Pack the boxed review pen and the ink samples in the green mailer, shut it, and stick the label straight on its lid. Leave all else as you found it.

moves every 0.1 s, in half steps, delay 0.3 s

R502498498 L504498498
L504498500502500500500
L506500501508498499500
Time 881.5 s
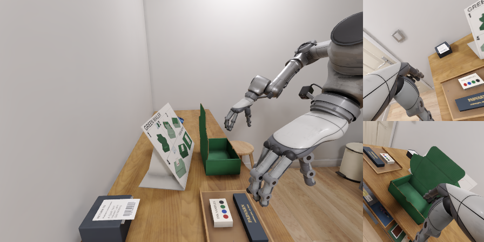C518 R573580453500600500403500475104t509490633i525612635m507613635r489613631e672493490 L546559316500600500597500525104t509510633i525388635m506387635r489387631e606512241

R504496500 L513504507518494496500e507510491
L521504512531490491500e512510481
L530502519545486487500e519516472
L538496522557478484500e526520463
L543488526568470477500e534524456
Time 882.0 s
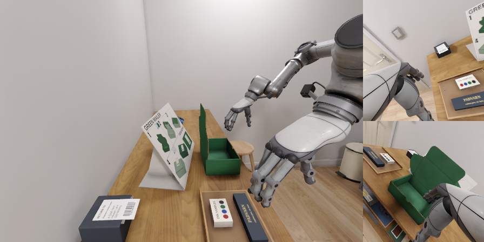C518 R573580453500600500403500475104t509490633i525612635m507613635r489613631e672493491 L548560317502600509596496528104t509510633i525388635m506387635r489387631e607513240

L547472525579464470500e543528447
L547452523591456463500e552532440
L544432514598448456500e560532436
L536408498607440445500e569532433
L524388477612436434500e579530430
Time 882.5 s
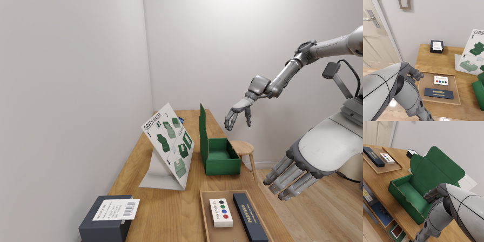C518 R573580453500600500403500475104t509490633i525612635m507613635r489613631e672493490 L558556327511577563583458537104t509510633i525388635m506387635r489387631e615518229

L511376449617432426500e588528433
L496370418620428417500e596528434
L484372385623428409500e602522435
L473384356627432405500e604516439
L469404330633434402500e607510445
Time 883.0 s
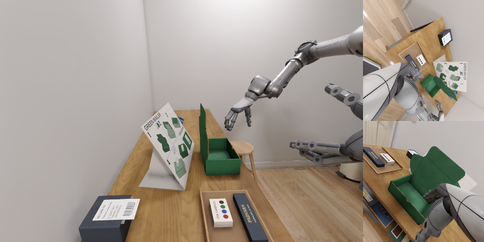C518 R573580453500600499403500475104t509490633i525612635m507613635r489613631e672492491 L563526323477492597526404498104t509510633i525388635m506387635r489387631e633524212

L469430312635436402500
L476456305635438404500
L487484310636438410500
L498510323632438418500
L511532348621440429500
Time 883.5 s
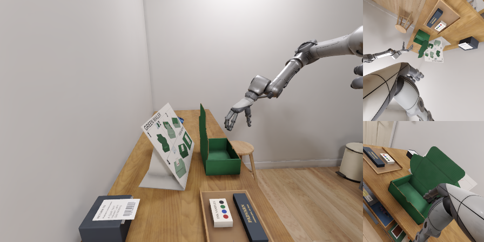C518 R573580453500600499403500475104t509490633i525612635m507613635r489613631e672492491 L552500279408470526486463408104t509510633i525388635m506387635r489387631e659525196

L523548373608442437500
L532558396595444444500
L540566416583444451500
L545566433570448457500e535486492
L551564447558452460500e531478491
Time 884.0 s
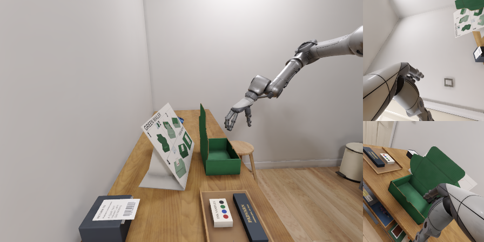C518 R573580453500600500403500475104t509490633i525612635m507613635r489613631e671492491 L554509238411541478543556430104t509510633i525388635m506387635r489387631e681520188

L550558459549456465500e521480494
L547552467539462472500e518486496
L542542476530468477500e512486497
L534532482520476482500
L525520489513484487500
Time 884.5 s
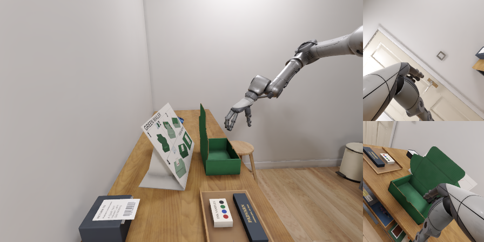C518 R573580453500600500403500475104t509490633i525612635m507613635r489613631e671492491 L566527223443580482582557492104t509510633i525388635m506387635r489387631e691515186

L516510494507490493500
hold
hold
hold
hold
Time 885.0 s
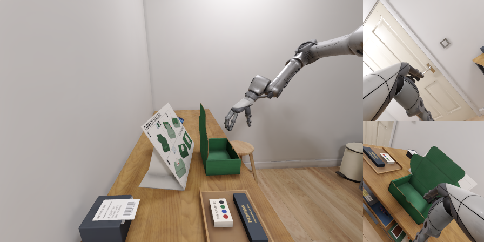C518 R573580453500600500403500475104t509490633i525612635m507613635r489613631e671493491 L573534220455588486588547513104t509510633i525388635m506387635r489387631e694514185

hold
L504496498
hold
L504498500
hold
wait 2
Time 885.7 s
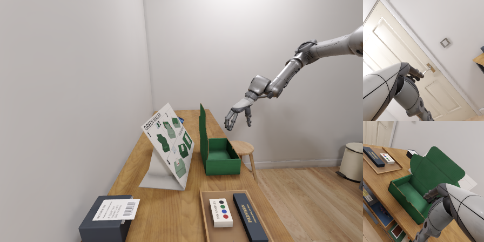C518 R573580453500600500403500475104t509490633i525612635m507613635r489613631e671493491 L573534220455588486588546513104t509510633i525388635m506387635r489387631e694513185

B500496499
B500489495
B500479491
B500469488
B500459485
B500451481
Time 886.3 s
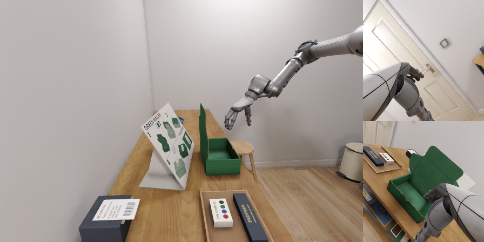C518 R574579456500600500403500476104t509490633i525612635m507613635r489613631e672493493 L572534223455588487588546512104t509510633i525388635m506387635r489387631e693513187

B500444478
B499439476
B499435474
B499432473
B499431473
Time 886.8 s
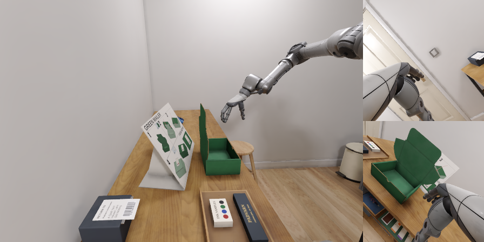C518 R575580488500600500402500482104t509490633i525612635m507613635r489613631e676493515 L558534255454588490588546507104t509510633i525388635m506387635r489387631e678513209

L502498502 B499432473
B499433474
B499437475
B499442477
B500449480
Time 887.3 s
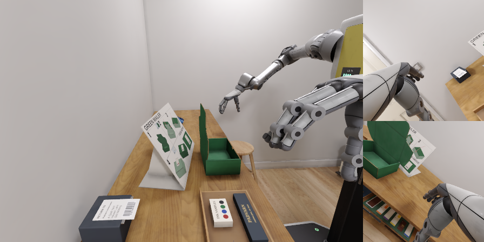C518 R583580534500600499400500492104t509490633i525612635m507613635r489613631e685493551 L543534304454588494589546498104t509510633i525388635m506387635r489387631e658513246

B500456483
B500465486
B500474489
R502496495 B500484493
hold
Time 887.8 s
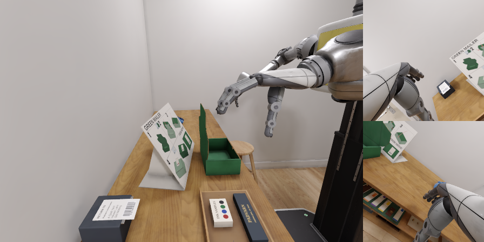C518 R591580569500600499400500499104t509490633i525612635m507613635r489613631e695493579 L535534343453588497588546491104t509510633i525388635m506387635r489387631e645513277

hold
hold
hold
hold
hold
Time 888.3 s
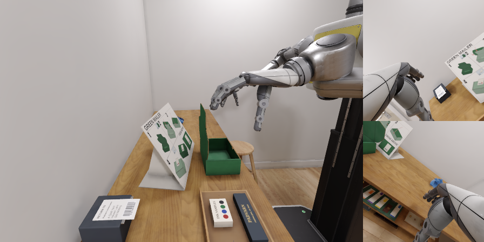C518 R594580576500600500400500501104t509490633i525612635m507613635r489613631e699493586 L533534350453588498588546490104t509510633i525388635m506387635r489387631e641513286

hold
hold
hold
hold
R502496499 L502498499
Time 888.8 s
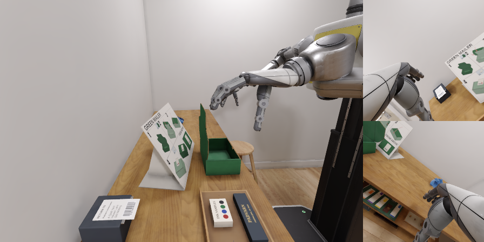C518 R594580576500600499400500501104t509490633i525612635m507613635r489613631e698493586 L533534351453588498588546490104t509510633i525388635m506387635r489387631e641513286

Re498500501 L502496499e495502498
Re498502501 Le494506496
Re500502500 Le492508497
Re500502500 Le492506497
Re502506499 Le492508497
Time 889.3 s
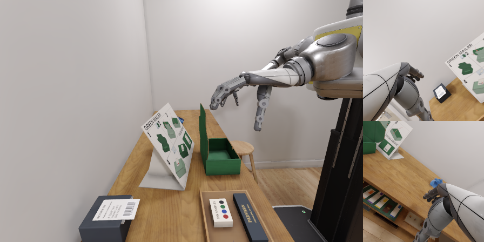C518 R594580576500600499400500501104t509490633i525612635m507613635r489613631e698492586 L533534350453588498588546490104t509510633i525388635m506387635r489387631e641513285

Re502508499 Le492510497
R502498499e501508497 Le492510497
Re501510497 Le495508498
R502500499e501510497 Le495508498
R502500499e502508499 L502500499
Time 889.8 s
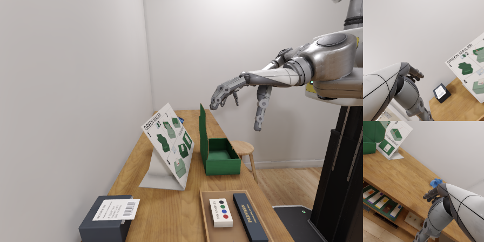C518 R594580576500600499400500501104t509490633i525612635m507613635r489613631e699494586 L533534350453588498588546490104t509510633i525388635m506387635r489387631e639516284

hold
hold
L504500499
hold
hold
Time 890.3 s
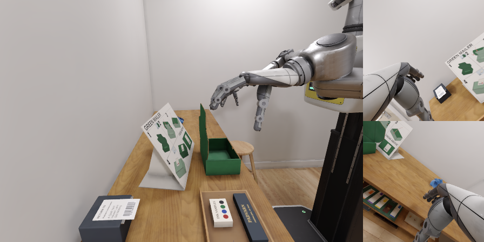C518 R594580576500600500400500501104t509490633i525612635m507613635r489613631e700496586 L533534350453588498588546490104t509510633i525388635m506387635r489387631e639517284

hold
E510504
E534515
E561527
E577534
E571531
hold
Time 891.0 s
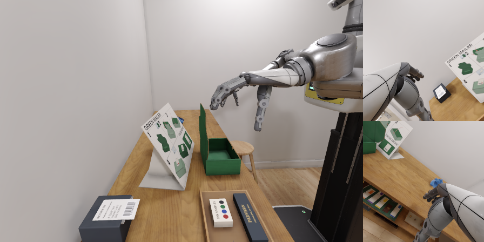C518 R594580576500600500400500501104t509490633i525612635m507613635r489613631e700496586 L533534350453588498588546490104t509510633i525388635m506387635r489387631e639517284

hold
hold
hold
hold
hold
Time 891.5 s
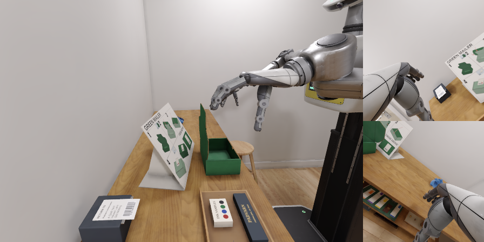C518 R594580576500600500400500501104t509490633i525612635m507613635r489613631e700496586 L533534350453588498588546490104t509510633i525388635m506387635r489387631e639517284

hold
R496494486500496500500t500502501i500498501m500498500r500498500e496510502 L506510498500500498500t500498501i500502501m500502500r500502500
R488488470500492500500t500506501i500497501r500495500e496524504 L510524498500500496500t500495501i500503501r500506500
R475478448502488502500t500501500i500499500m500499500r500499500e488540506 L514542498502498494500t500482504i500510503m500506501r500506500
R465472430502484502500t500502500i500498500m500496500r500497500e472546510 L516556498502498492500t500497500i500501500m500502500r500501500
R459468418500480502500t501504500m500495500r500495500e456524514 L520566496502498490500t500499499i500502499m500505500r500502500
R457468416500478502500t501507500i500499499m500494500r500493500 L520568496502496488500t500503498i500503499m500505500r500505500
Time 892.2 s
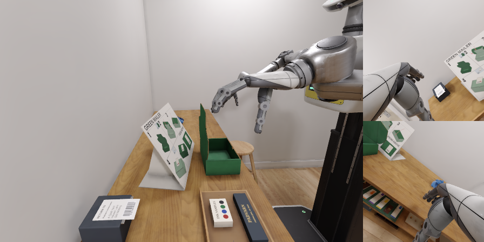C518 R592579573500600499400500498102t509492634i525610636m507611635r489611631e700499586 L534536350454589498589545490102t509508634i525390636m506389635r489389631e639518284

R459470418500480502500t501504500i500498498m500495500 L520568496502496488500t501497499i500507499r500505500
R459468418500480504500t501504500i500498498m500494500r500495500 L520566496502498488500t501494499i500504500m500505500r500505500
R461468418500480504500t501505500i500503498m500495500r500495500 L522566496502498490500t501492500i500503500m500507500r500505500
R461468420500480504500t501506500i501511498m500494500r500494500 L522562498500498490500t501497500i500505500m500505500r500506500
R471476440500484502500m500495500r500495500e430438497 L516548498500498492500t501497500i500508500m500507500r500505500
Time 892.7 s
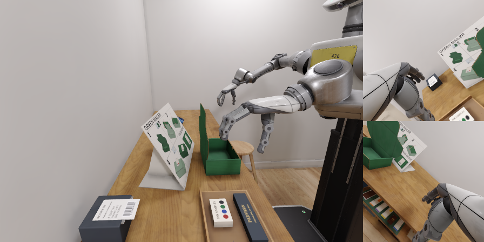C518 R582572553499600501402499482088t510499634i524603638m506605635r489604631e688502589 L539553350463593498593537493088t510501634i525398636m506396636r489396631e642525284

R482484462498490502500t501505500m500495500r500495500e448448491 L510532498t500497500i500503500r500505500
R488490472498494502500t501505500m500495500r500495500e462458492 L508522498502498496500i500504500m500505500r500505500
R490490474498494502500m500495500r500496500 L510518500t501497500i500503500m500504500r500505500
R482480484500498506500t500508500i499491502m500498500r500502500e454414476 L508518500500500496500t501497500
R482480480500496504500t500499500i500496501r500499500e425354445 L508522498500500496500t500498500i500501500m500501500r500503500
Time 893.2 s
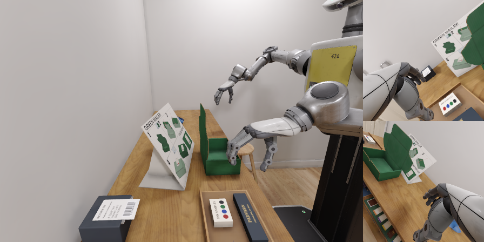C518 R573566536497600501406497467082t511506634i525612635m506597635r489596631e670489589 L543567349470595499595530495072t511494634i525406636m506405636r489403631e645532285

R483484452500486500500t500502500i500494500m500497500r500496500e407364433 L510536498502498494500t501487499i500507499m500505499r500504500
R477482424500478498500t500503500i500495499m500495500r500494500 L514556496502498492500t500499500i500502500m500503500r500502500
R465476414498478500500t501504500i500492500m500495500r500495500 L514566498502498490500t500498500i500502500m500503500r500502500
R461470416498480502500t501504500i500490500m500495500r500495500 L508566500502498490500e498528510
R459468418498480502500t501503500i500489500m500495500r500495500 L504568502502498488500i500501500
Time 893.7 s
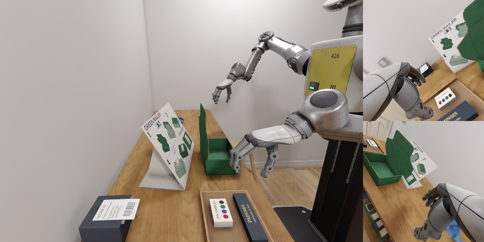C518 R568562529494600502408496462072t512511634i525606636m506592635r489592631e654464579 L545574349474596499596526496062t512488634i525410636m506409636r489410631e646534286

R459466418500480502500t501504500i500489500m500494500r500494500 L502566500500498490500
R459466418500478504500t501506500i500489500m500495500r500495500 L502554500500498492500
R459468418500478504500t501509500i500489500m500494500r500494500 L502540498502498494500
R461468420498480504500t502510500i500489500m500495500r500495500 L502520500
R461468422498482504500t501509500i500489500m500495500r500495500 L502506500
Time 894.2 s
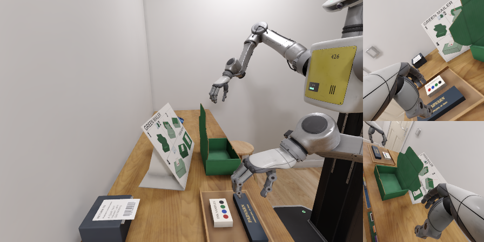C518 R557555508494600501417496445055t513517634i525591635m506584635r489584631e635453566 L547592349483599500599517498058t512486634i525412636m506412635r489411631e647542288

R469474436500484504500t500502500i500495500m500495500r500495500
R478480456500488502500t500502500i500495500m500495500r500495500e472498474
R490488478t500504499i500497499m500498499e486508496
Rt500499500i500499500m500499500r500499500
Rt500501500i500499500m500499500r500499500
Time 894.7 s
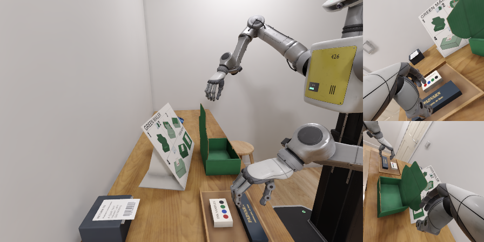C518 R547548487492600501428495431031t515528634i525575635m506576635r489576631e622447552 L547598348486599501599514499058t512486634i525412636m506412635r489411631e647545290

Rt500506499i500497500m500498500
Rt500499500i500500501m500499500
Rt500501500i500499500
Rt499497501i500501500
R504498502 L500498502
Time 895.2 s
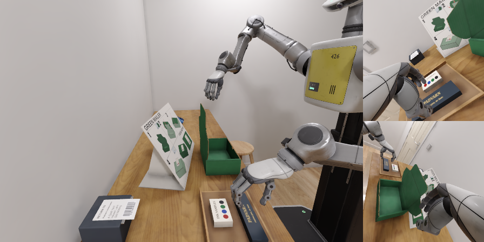C518 R545546484492600500429494430026t515530634i525572635m506572635r489572631e620448552 L547598349486599501599514499058t512486634i525412636m506412635r489411631e647545290

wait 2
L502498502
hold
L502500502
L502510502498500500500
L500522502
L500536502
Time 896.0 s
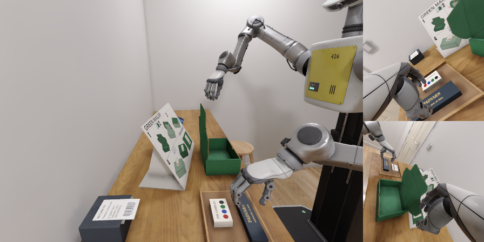C518 R545546484492600500429494430026t515529634i525572635m506572635r489572631e620448552 L547598349486599501599514499058t512486634i525412636m506412635r489411631e646546290

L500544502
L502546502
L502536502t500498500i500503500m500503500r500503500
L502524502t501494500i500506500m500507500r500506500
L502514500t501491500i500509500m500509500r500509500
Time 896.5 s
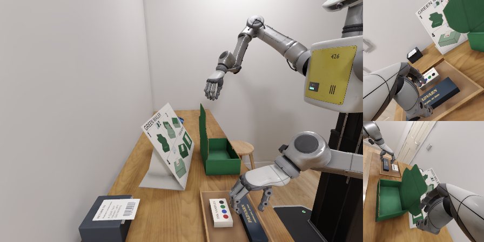C518 R545546485492600500429494430026t515529634i525572635m506572635r489572631e620448552 L546605349486599500599514499058t513486634i525412636m506412635r489411631e647551292

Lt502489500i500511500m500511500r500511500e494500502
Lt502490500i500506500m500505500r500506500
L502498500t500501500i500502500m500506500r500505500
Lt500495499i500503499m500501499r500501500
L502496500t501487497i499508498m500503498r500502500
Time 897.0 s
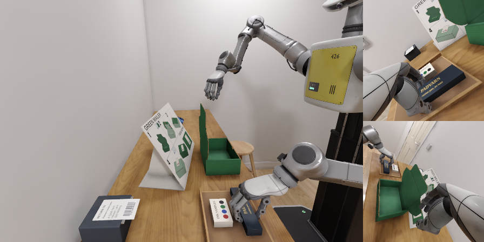C518 R545546484492600500429494430026t515529634i525572635m506572635r489572631e620448552 L546612349486599500599514499041t514478634i525421636m506421636r489421631e648554294

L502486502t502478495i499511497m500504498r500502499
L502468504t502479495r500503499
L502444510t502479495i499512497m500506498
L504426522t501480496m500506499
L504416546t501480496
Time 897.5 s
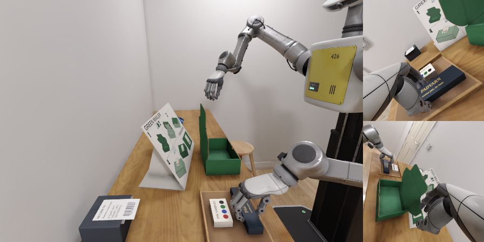C518 R545546484492600500429494430026t515529634i525572635m506572635r489572631e620448552 L546610349486599500599514499037t514477634i525424635m506423635r489423631e648553294

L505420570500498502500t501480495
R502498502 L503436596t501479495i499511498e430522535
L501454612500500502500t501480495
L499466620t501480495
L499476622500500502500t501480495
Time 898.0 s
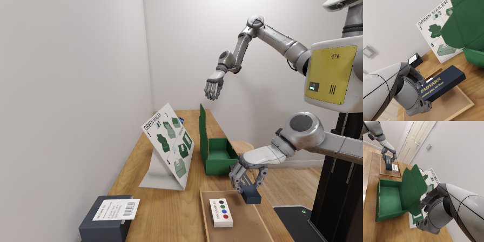C518 R545546484492600500429494430026t515529634i525572635m506572635r489572631e620448552 L547592360485599500599515500037t514477634i525424635m506424635r489424631e641550293

L497488624t501480495e415552595
L497496626500500502500t501480495e419546601
L497498626t501480495e425540605
L499498626500502502500t501480495e435536611
L497498624500502504500t501480495e441528613
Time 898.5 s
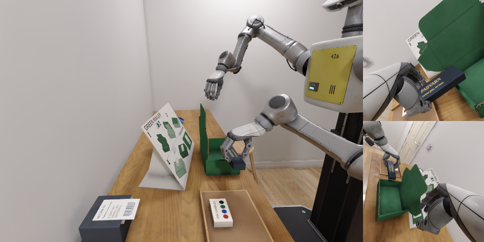C518 R545546485492600500429494430026t515529634i525572635m506572635r489572631e620448552 L546585391483599500599517500037t514477634i525424636m506424635r489424631e620562312

L497502622502500504500t501480495e449522613
L497510618t501480495e457516608
L497514604502500502500t501480495e469512596
L497512576t501480495e481506570
L498506546t501480495
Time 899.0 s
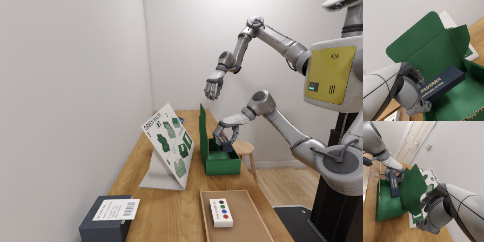C518 R545546485492600500429494430026t515529634i525572635m506572635r489572631e621448552 L545586424481598500598519500037t514477634i525424636m506424635r489424631e604571341

L500502518t501480495
Lt501480495
Lt501480495
Lt501480495
Lt501480495
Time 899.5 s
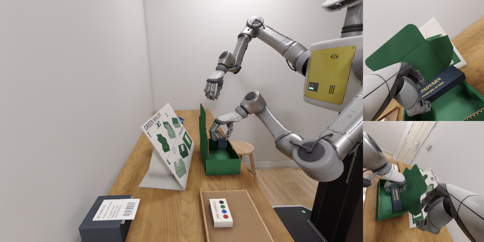C518 R545546485492600500429494430026t515529634i525572635m506572635r489572631e621448552 L544589439480598500598520500037t514477634i525424636m506424635r489424631e599573357

Lt501480495
Lt501480495
L502498496t501480495
Lt501480495
Lt501480495
Lt501480495
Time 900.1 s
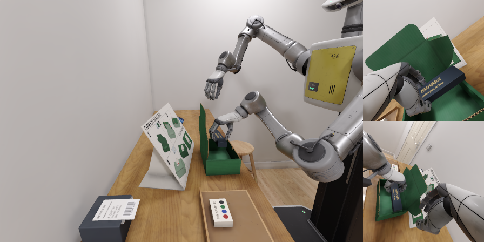C518 R545546485492600500429494430026t515529634i525572635m506572635r489572631e621448552 L543589439480598500598520500037t514477634i525424636m506424635r489424631e599573357

Lt500480495
L500502488t500480495
L498506476t500480495
L492520466500500502500t500480495
L488534460500500504500t500480495
L486552468500500506500t500480495
L484564482500500506500t500480495e520508478
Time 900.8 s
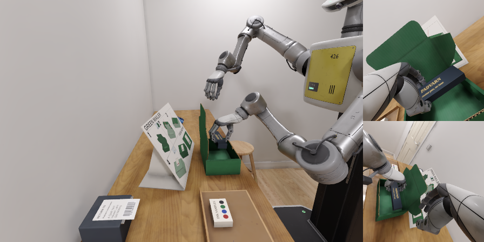C518 R545546485492600500429494430026t515529634i525572635m506572635r489572631e621448552 L543590436480598500598520500037t514477634i525424636m506424635r489424631e600573355

L486566492t500480495
L490560496500500504500t500480495
L496548498t500480495
L500538500t500483496i500510498m500505499r500502500
L502528498t500493499i500504500m500502500r500501500
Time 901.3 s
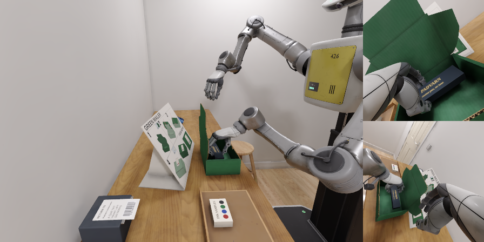C518 R545546485492600500429494430026t515529634i525572635m506572635r489572631e621448552 L538605430476597500597524500037t514477634i525424636m506424635r489424631e605575348

L502520498t500501500i499500500m500499500r500499500
Li499499500
Lr500499500
Lt500501500i500499500m500499500r500499500
Lt500502500i500498500m500498500r500498500
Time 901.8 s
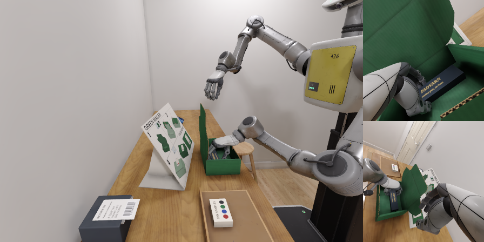C518 R545546485491600500429494430026t515529634i525572635m506572635r489572631e621448552 L538613430475597500597525500039t514478634i524423636m506423636r489423631e609578348

Lt499506500i500493500m500493500r500494500
Lt499507500
Lt499508500i500496500m500496500r500496500
hold
L504492498t499507500i501501499e492494498
L504480498t499507500i501500499r500499500
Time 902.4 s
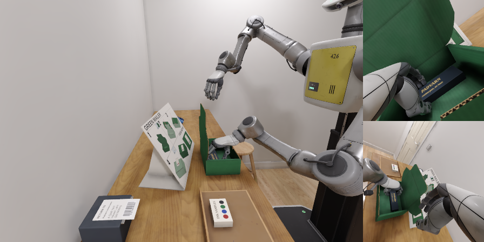C518 R545546485492600500429494430026t515529634i525572635m506572635r489572631e620448552 L538613430475597500597525500047t514480634i524416636m506416636r489417631e609578348

L510458498i500498499m500498499r500498500
L520436498t500499500i500497500r500497500
L532418494t500500501i500496501m500495500r500495500e484484492
L542412490498502500500t500499500m500497500r500497500
L542418476498510498500t499503500i500495500m500495500r500495500
